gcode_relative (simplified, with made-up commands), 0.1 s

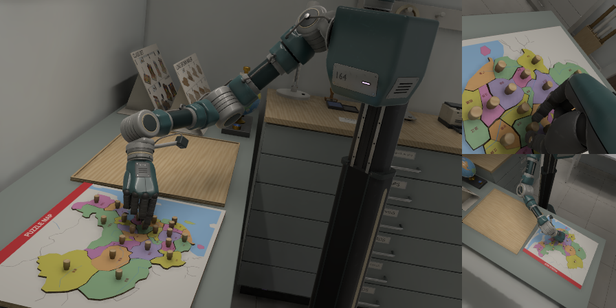R 581 -128 39, 2 4 -100, 39 92 4, 4, tips 15 32 124, 16 59 126, 6 44 65, -10 42 57, -22 41 52. Base. Camera 1080 677 564, -63 -70 -33, -76 63 14

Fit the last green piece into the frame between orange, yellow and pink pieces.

G91 G1 X-0.2 Y-0.1 Z7.9 A0.0 B0.0 C0.0 S8.7
M100 (thumb) 0.0 -1.3 0.0
M100 (index) -0.4 2.4 0.0
M100 (middle) 0.0 -0.4 1.4
M100 (ring) 0.0 -0.6 1.0
M100 (little) -0.2 0.0 1.1
